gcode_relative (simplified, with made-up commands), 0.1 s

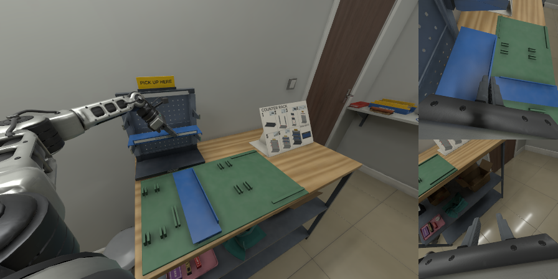R 392 -394 125, 67 32 -67, 42 -91 0, 35. L 496 520 212, 52 -33 -79, -55 -83 -2, 4. Base. Head 35 30. Camera 115 52 517, 71 50 -50, 57 -82 0

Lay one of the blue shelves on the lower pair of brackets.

T2 G91 G1 X0.0 Y0.0 Z0.0 A0.0 B0.0 C0.0 S0.0
